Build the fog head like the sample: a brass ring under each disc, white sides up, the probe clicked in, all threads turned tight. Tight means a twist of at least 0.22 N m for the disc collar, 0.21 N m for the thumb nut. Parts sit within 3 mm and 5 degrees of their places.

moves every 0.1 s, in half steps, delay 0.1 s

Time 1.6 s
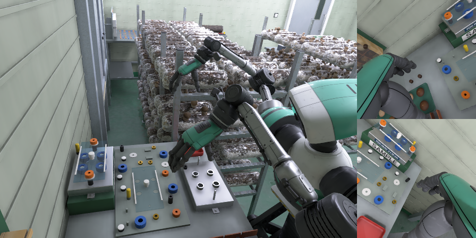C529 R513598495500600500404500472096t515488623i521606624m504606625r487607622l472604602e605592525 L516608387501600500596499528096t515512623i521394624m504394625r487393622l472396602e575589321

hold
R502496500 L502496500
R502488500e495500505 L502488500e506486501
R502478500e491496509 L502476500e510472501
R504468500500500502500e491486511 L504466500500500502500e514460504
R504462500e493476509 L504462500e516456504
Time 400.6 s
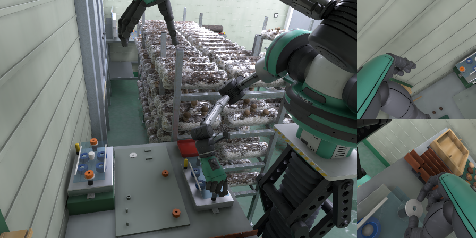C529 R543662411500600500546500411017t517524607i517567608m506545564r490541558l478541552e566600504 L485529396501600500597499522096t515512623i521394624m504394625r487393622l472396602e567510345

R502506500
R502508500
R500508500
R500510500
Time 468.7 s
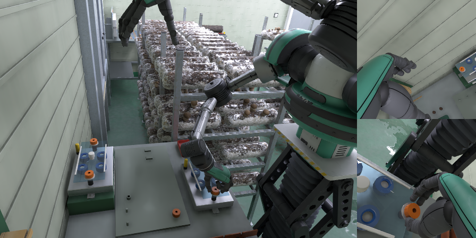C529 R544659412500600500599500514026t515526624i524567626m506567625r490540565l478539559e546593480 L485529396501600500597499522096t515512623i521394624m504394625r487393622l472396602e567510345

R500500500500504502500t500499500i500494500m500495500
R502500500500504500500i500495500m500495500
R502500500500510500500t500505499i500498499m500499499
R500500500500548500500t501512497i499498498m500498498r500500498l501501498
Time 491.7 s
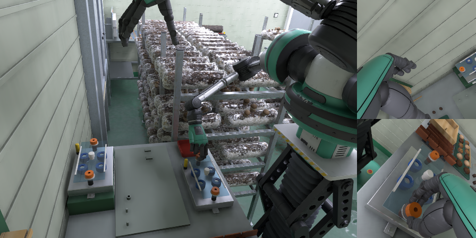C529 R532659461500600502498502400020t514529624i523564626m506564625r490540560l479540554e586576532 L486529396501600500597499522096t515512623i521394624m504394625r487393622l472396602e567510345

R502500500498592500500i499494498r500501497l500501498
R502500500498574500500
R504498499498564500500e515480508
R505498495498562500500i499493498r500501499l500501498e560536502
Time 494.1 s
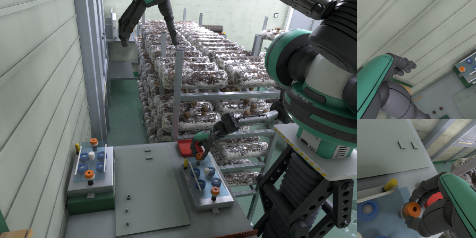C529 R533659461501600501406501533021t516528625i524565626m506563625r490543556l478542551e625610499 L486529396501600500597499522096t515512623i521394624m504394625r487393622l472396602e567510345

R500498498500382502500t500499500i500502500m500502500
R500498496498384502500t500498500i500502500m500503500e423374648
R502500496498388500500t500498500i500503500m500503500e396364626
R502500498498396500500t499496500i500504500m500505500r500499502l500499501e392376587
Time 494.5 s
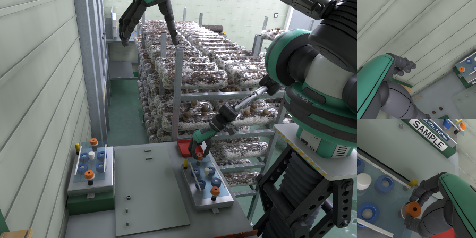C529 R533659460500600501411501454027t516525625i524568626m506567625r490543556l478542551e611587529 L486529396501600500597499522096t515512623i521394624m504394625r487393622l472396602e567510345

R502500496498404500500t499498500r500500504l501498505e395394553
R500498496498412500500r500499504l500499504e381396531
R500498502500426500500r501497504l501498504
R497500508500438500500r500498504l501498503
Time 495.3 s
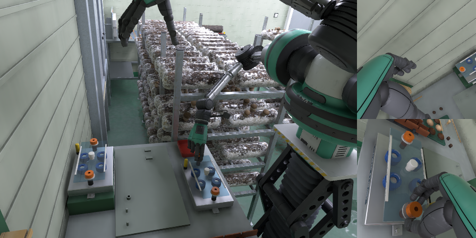C529 R533659461500600501503501400032t516523625i524570626m506570625r490540566l479539559e586572534 L486529396501600500597499522096t515512623i521394624m504394625r487393622l472396602e567510345

R500498496498388502500l500500501
R498500498500384500500
R498500500502384500500
R500498500502382500500e431540439
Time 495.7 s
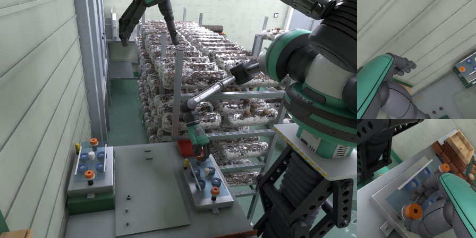C529 R533659460500600499568500427032t516523625i524570626m506570625r490540566l478539559e577588523 L485529396501600500597499522096t515512623i521394624m504394625r487393622l472396602e567510345

R500498502502382500500
R500498502502396502500
R500500502504440502500
R500500502504478500500
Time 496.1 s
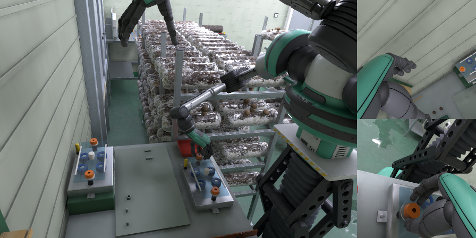C529 R533659460500600500599500487032t516523625i524570626m506570625r490540566l478539559e567591514 L485529396501600500597499522096t515512623i521394624m504394625r487393622l472396602e567510345

hold
hold
R500502500500502500500t499506500i500495500m500496500
R500502498500504500500t499507500i500494500m500495500
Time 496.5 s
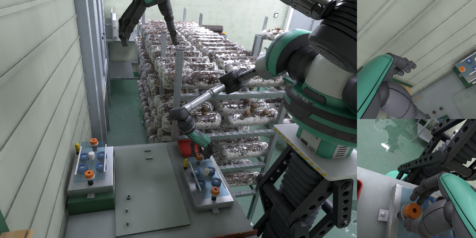C529 R533659460500600500599500487030t515524625i524569626m506569625r490540566l478539559e566592513 L486529396501600500597499522096t515512623i521394624m504394625r487393622l472396602e567510345

Rt500507500i500494500m500495500
R500500500500504500500t500501499i500494500m500495500
Rm500495500
R502500500500510500500t500507498i499497499m500499499
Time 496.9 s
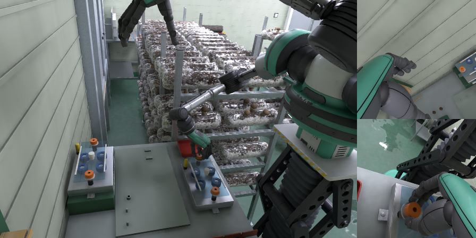C529 R533659460500600500599500484022t515526625i524563626m506563626r490540566l478539559e567592513 L485529396501600500597499522096t515512623i521394624m504394625r487393622l472396602e567510345

R500500500500548500500t501514497i499496498m500498498r500500498l501501498
R500500500500588500500t502520496i499494498m500496498r500500497
R502500500500610500500t502519495i499493498m500495498l501501497
R504500499498616500500t503517496r500500497
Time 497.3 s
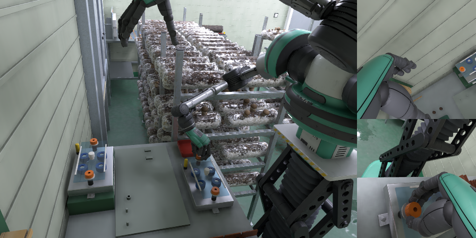C529 R532659460500600501578501438020t514529625i525563626m506564625r490540563l479540557e574589521 L485529396501600500597499522096t515512623i521394624m504394625r487393622l472396602e567510345

R504500499498616498500m500494498r500500497l500500498e559438564
R502498498498616498500l500500498
R502500498500610500500r500500497l500500498
R502500500500604500500
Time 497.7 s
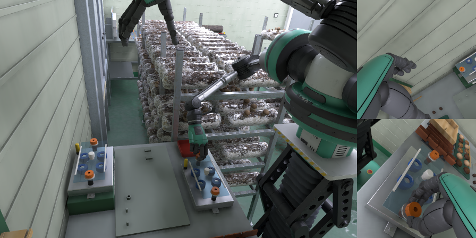C529 R532659461500600502499502400019t513529625i525563626m507564625r490540560l479540554e584575532 L486529396501600500597499522096t515512623i521394624m504394625r487393622l472396602e567510345

R502500500498590500500t505516495i498492497r500501497l500501498
R502500498498572500500
R504500499498560500500e507472509
R505498495498556500500m499493497r500501498l500501498e532508506
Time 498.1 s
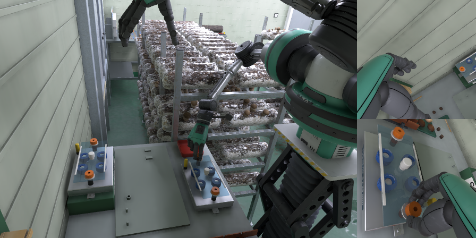C529 R532659461500600501454501411019t514530624i525564625m507564625r490541558l478541553e585563536 L485529396501600500597499522096t515512623i521394624m504394625r487393622l472396602e567510345

R505498495498564500500
R502498496500578500500e602586489
R502498500500592500500t507516496m500494498r499502499e615608468
R500496500502600500500
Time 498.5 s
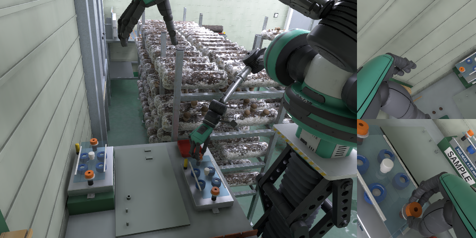C529 R532659461501600500416501446019t514529624i524563625m506564625r490542556l478542551e602578534 L485529397501600500597499522096t515512623i521394624m504394625r487393622l472396602e567510345

R500496500502604500500e619638404
R498496500502610500500
R498496500500614500500e569620355
R498496500500618500500t502515496
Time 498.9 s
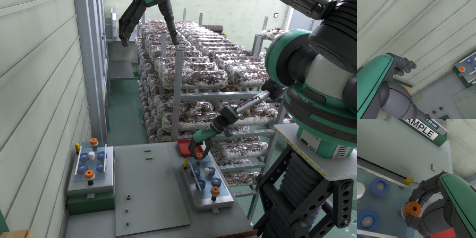C529 R533659461501600499405501530019t517529625i524564625m506563625r490543556l478542551e623604510 L486529396501600500597499522096t515512623i521394624m504394625r487393622l472396602e567510345

R498494500502612500500e509582350
R498494498502576500500
R498494498502532500500t500516495m500496498
hold
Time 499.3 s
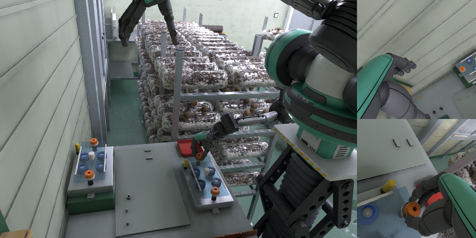C529 R533659460500600499427501568019t516529625i524564625m506563625r490543556l478542551e624615490 L485529396501600500597499522096t515512623i521394624m504394625r487393622l472396602e567510345

hold
R502500500500500500500
hold
R500498500
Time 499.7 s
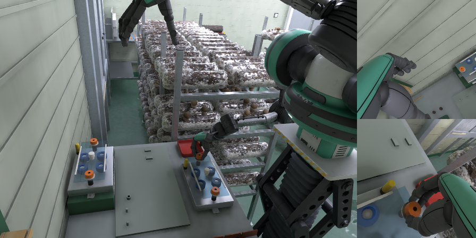C529 R533659460500600499427501568019t516530625i524564625m506564625r490543556l478542551e624615489 L486529396501600500597499522096t515512623i521394624m504394625r487393622l472396602e567510345

hold
R500498502500498500500t502514496
R500496502502466502500t501506498i499496499m500498499
R498496502502422502500t499500500i500501500m500501500
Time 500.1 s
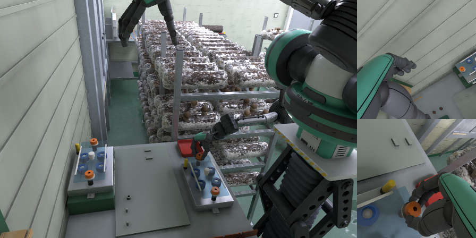C529 R533659460500600500417500556020t516529625i524564625m506564624r490543556l478542551e624614492 L485529396501600500597499522096t515512623i521394624m504394625r487393622l472396602e567510345

R498496500500394500500t499499500e486422643
R498496500500384500500t499499500i500502500m500502500
R500498498500384502500t499499500i500503500m500502500e431378649
R500500498498386502500t499497500i500504500m500504500
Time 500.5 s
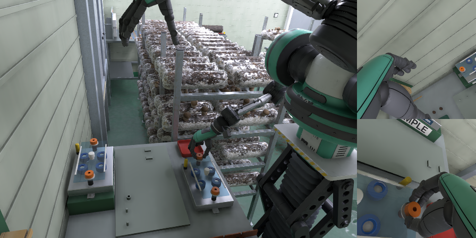C529 R533659461500600501401500488024t516527625i524566625m506566625r490543556l478542551e617595522 L486529396501600500597499522096t515512623i521394624m504394625r487393622l472396602e567510345

R502500498498392500500t500496500i500504500r500498504l500498504e394370593
R502498496498398500500t500497500r500499503l500499503e394386557
R503498494498406500500i499501500m501502501r500498507l501498506e381392531
R498498500498422500500r500500504l501500503
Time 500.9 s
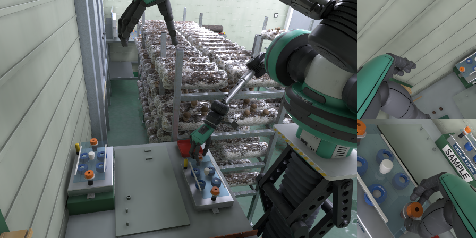C529 R533659460501600501435501424031t515523625i524570625m506569625r490542560l478540554e595571536 L485529396501600500597499522096t515512623i521394624m504394625r487393622l472396602e567510345

R495500507500438500500r500500504l500500503
R497500508500444502500t500501500r500500502l500500502
R500500502500438500500r500500502
R502498500500420500500
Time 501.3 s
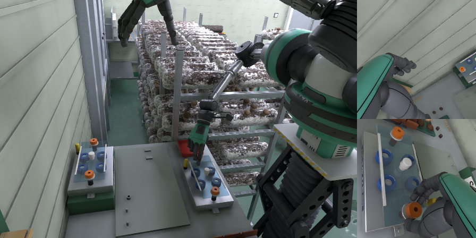C529 R532660461500600502473502404031t515524625i523570625m507570626r490541564l478540558e585567535 L485529396501600500597499522096t515512623i521394624m504394625r487393622l472396602e567510345

R502498496498402500500r500500501l501500501
R500498496498390502500r500499501
R498498498500384502500
R498498500500384500500r500499501
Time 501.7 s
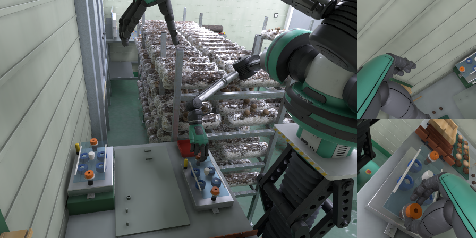C529 R533659460499600500546500411031t516524625i523570625m507570626r490541565l479539559e581583527 L486529396501600500597499522096t515512623i521394624m504394625r487393622l472396602e567510345

R500500500502384500500
R500500500502382502500e433532441
R500500502504388502500t499500499
R500500502504424500500
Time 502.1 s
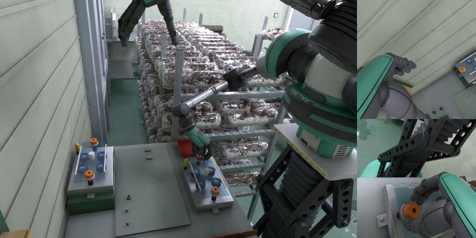C529 R533659460499600499596500473031t516524625i523570625m507570626r490540566l479540559e568591515 L485529396501600500597499522096t515512623i521394624m504394625r487393622l472396602e567510345

hold
R500500502502494500500
hold
Rt500501501i500498500m500497500
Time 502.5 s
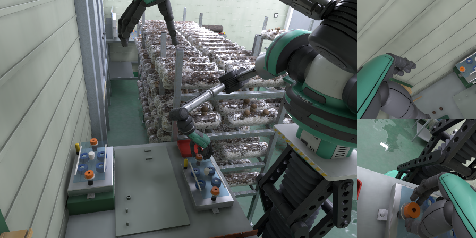C529 R533659460500600500599500487031t515524624i523570625m507570626r490540566l479540559e566591513 L486529396501600500597499522096t515512623i521394624m504394625r487393622l472396602e567510345

Rt500507501i500495500m500494500
R500500500500502500500t500510500i500495500
R500500500500504500500t500501500i500495500m500494500
Ri500495500m500495500
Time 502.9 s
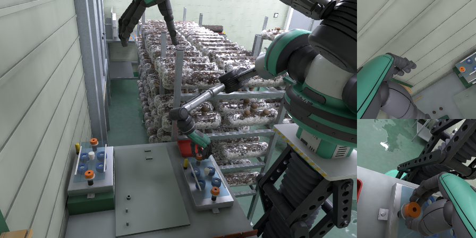C529 R532659460500600500599500486023t515527625i524565626m507564626r490540566l479540559e566591513 L485529396501600500597499522096t515512623i521394624m504394625r487393622l472396602e567510345

R504500500500504500500t501506498i500499499m500498499
R502500500500508500500t501514497i500498499m499498498r500500498l500500499
R500502500500544500500t502520495i499496498m499496497r500500497l500500497
R502502500500586500500t502520495m499495498l501500497
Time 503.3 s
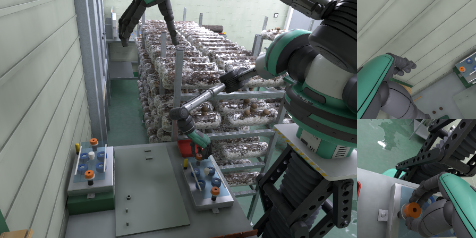C529 R532659460499600500594501465020t514528625i524564625m506563625r490540564l478540557e568591515 L485529396501600500597499522096t515512623i521394624m504394625r487393622l472396602e567510345

R504500500500610498500t502518495i499495499m500494498r500500497
R504500499498616498500r500500497l501501498
R504500499498616500500l500500498
R504500499498616500500t504517495r500500497l500500498
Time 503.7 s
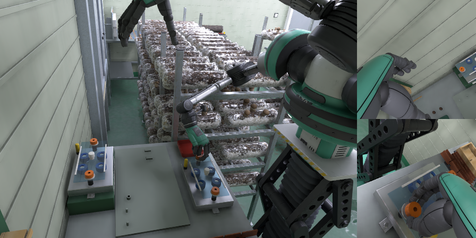C529 R532659461500600501548501412020t513528625i523563625m506563625r490540561l479540555e580583527 L485529397501600500597499522096t515512623i521394624m504394625r487393622l472396602e567510345

R502500498498612498500l500500498e538416551
R502500500500606498500r500501497l500501498
R502500498500590500500
R504500499498572500500
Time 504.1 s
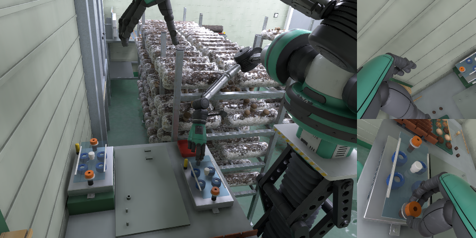C529 R532659461500600502471502404020t514529624i524564625m506564625r490541558l478541552e585567535 L486529396501600500597499522096t515512623i521394624m504394625r487393622l472396602e567510345

R504500499498560500500i499493498m500492497r500501499l500501499e507470509
R504500497498556500500e522500505
R505500493498560500500e556540503
R503500494498574500500t504516496r500501499l500500499e596580494
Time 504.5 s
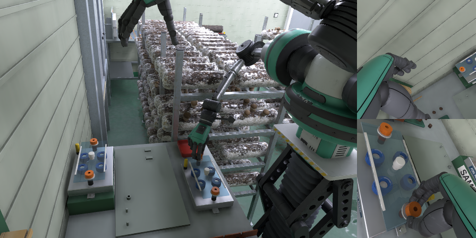C529 R532660460501600500434501425020t512528624i523562625m507564625r490542557l478542552e589566536 L485529396501600500597499522096t515512623i521394624m504394625r487393622l472396602e567510345

R502498500500586500500e612600478
R500498502500598500500e615614452
R498498500500606500500
R498496500500612500500e603638386
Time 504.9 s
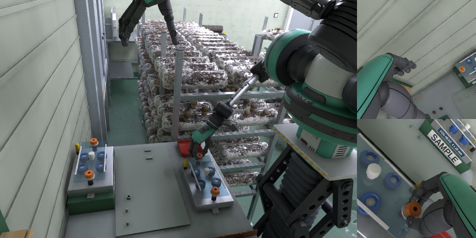C529 R533659461501600500403501475020t514529625i524564625m507564625r490542556l478542551e612589527 L486529396501600500597499522096t515512623i521394624m504394625r487393622l472396602e567510345

R498496500502616500500
R498496502502618500500
R498496502500616500500e515590349
R498496500500584500500
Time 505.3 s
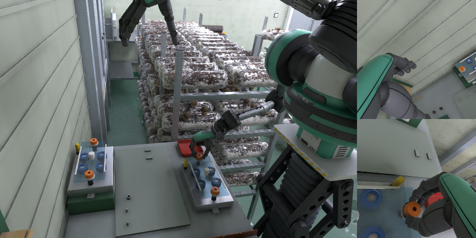C529 R533659460500600499421501561020t516528625i524564625m507563625r490542556l478541551e624612498 L486529396501600500597499522096t515512623i521394624m504394625r487393622l472396602e567510345

R498496500502540500500
hold
hold
R498496502500454500500t503515496i499494498m499494498r500501500
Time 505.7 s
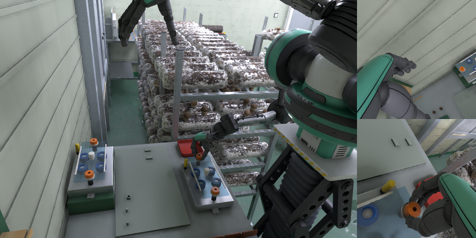C529 R533659460501600500425501566020t515528625i524564625m507563625r490542556l478541551e623615491 L486529396501600500597499522096t515512623i521394624m504394625r487393622l472396602e567510345

R498498502500408500500t501507498i499498499m500497499e497436623
R498498500500384502500t499500500i500501500m500501500r500499500
R498498498500382502500t498499500i500501500m501502500r500499500e451386649
R500498498500384502500t499498500i500501500m500503500
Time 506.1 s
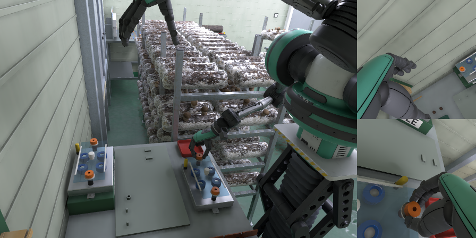C529 R533659461500600501400501491023t515527625i524566625m507564625r490542556l478541551e618598518 L486529397501600500597499522096t515512623i521394624m504394625r487393622l472396602e567510345

R502500496498388500500t499498500i500502500m500503500
R503500494498394500500t500496500i500503500m500504500e392374577
R503498494498400500500i500504500m500505500r500500503l501499504e388388544
R502498496498412500500i500502500m500503500r500499504l500499503
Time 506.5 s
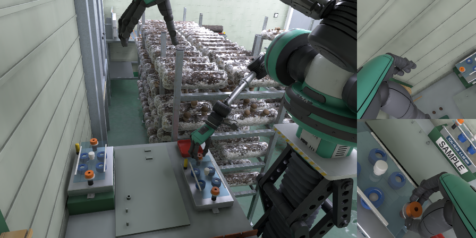C529 R533660460501600501427501432030t515524625i524569625m507569625r490542557l478541551e597573535 L485529396501600500597499522096t515512623i521394624m504394625r487393622l472396602e567510345

R498498504498428502500t500500499i500501500r500499507l501498505
R495498509500440502500l500499503
R497498506500444500500r500499504l500500503
R500498500500436500500r500500502l500500503
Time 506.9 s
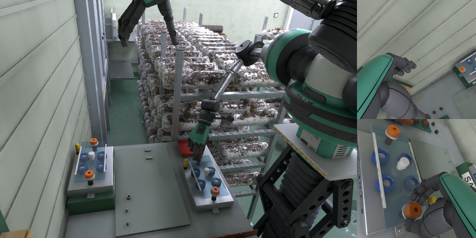C529 R532660461500600502471502404031t515524624i524570625m507570625r490540564l478540557e585564536 L485529396501600500597499522096t515512623i521394624m504394625r487393622l472396602e567510345

R502498498498418500500r500500502l500500502e502570480
R502498496498400500500l501499502
R500498498498390502500
R498498498500384502500
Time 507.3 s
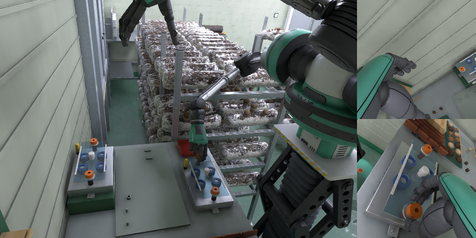C529 R533659460500600500531500405031t515524624i524570625m507570625r490540566l479539559e583580529 L486529396501600500597499522096t515512623i521394624m504394625r487393622l472396602e567510345

R500500500502382500500
R500500500502382500500e431542439
R500500500502384502500
R498498502502394502500
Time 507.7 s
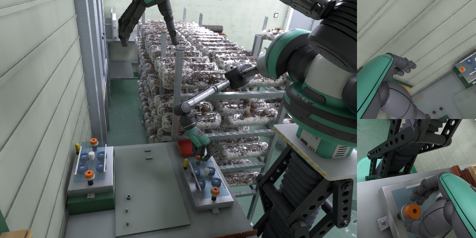C529 R533659460499600499591500459032t515523624i524570625m507570625r490540566l479539559e570590518 L485529396501600500597499522096t515512623i521394624m504394625r487393622l472396602e567510345

R498498502504434500500
R500500502504474500500
hold
hold
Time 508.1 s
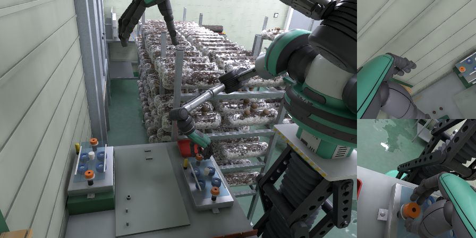C529 R533659460500600500599500488032t515523624i524570625m507570625r490540566l479539559e566591513 L486529396501600500597499522096t515512623i521394624m504394625r487393622l472396602e567510345

R500500500500502500500t500502500i500496500m500497500
R500500500500504500500t500508500i500495500m500491500
Rt500510500i500495500m500495500
R500500500500502500500t500499500i500495500m500495500
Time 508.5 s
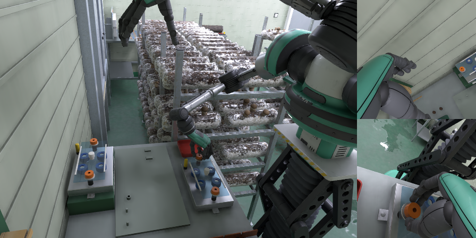C529 R532659460500600500599500486023t515526625i524565625m507564625r490540566l479539559e566591513 L485529396501600500597499522096t515512623i521394624m504394625r487393622l472396602e567510345

R502500500500502500500t500501500i500497500m500499500
R502500500500510500500t500506498i500498499m500497499
R502500500500548500500t501513497i499497499m499496498r500500497l500500498
R500502500500590500500m499496498l501500497
